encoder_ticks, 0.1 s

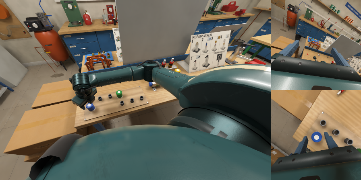R joints 66 18 -80 96 -127 80 47, 482 20 74, 30 18 -93, 50 -87 -1, 56. L joints 69 45 -8 137 67 -96 -127, 406 194 509, 88 -42 -23, -36 -90 25, 110. Torso joints 483. Base. Head -35 50. Camera 93 -45 519, 53 -37 -76, -58 -82 0
2804,2249,1134,3144,604,2955,2580,56,2836,2563,1962,3608,2810,958,599,110,483,0,0,2048,1648,2611

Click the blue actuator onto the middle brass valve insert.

2800,2249,1132,3142,600,2950,2580,56,2836,2563,1962,3608,2810,958,599,110,483,0,0,2048,1650,2610
